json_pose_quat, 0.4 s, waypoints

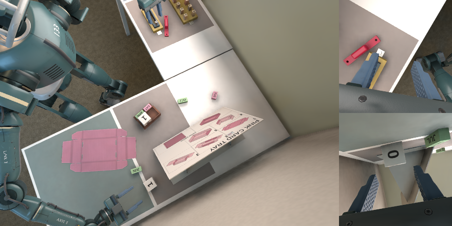R 551 -411 67, 54 74 -39, -81 59 0, 59. L 362 390 174, 21 -12 -97, -47 -88 1, 55. Base. Camera 645 -261 1038, -7 25 -97, 95 32 1
{"right": {"position": [0.551, -0.411, 0.067], "rotation": [0.492, -0.379, 0.743, 0.249], "gripper": 0.059}, "left": {"position": [0.362, 0.390, 0.174], "rotation": [0.033, 0.963, -0.241, 0.115], "gripper": 0.055}, "base": [0.000, 0.000, 0.000]}

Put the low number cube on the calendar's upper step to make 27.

{"right": {"position": [0.591, -0.356, 0.022], "rotation": [0.492, -0.377, 0.745, 0.247]}}
